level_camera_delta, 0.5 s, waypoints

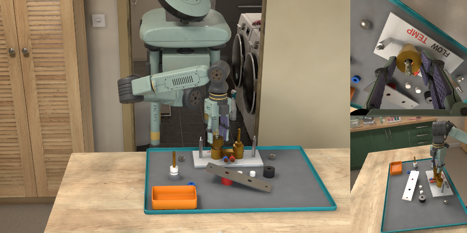R 150 778 1688, 0 100 0, 85 0 53, 47. Base. Camera 879, 0 38 92, 100 0 0

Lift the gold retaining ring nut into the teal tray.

R500430500500500500491 B500500500
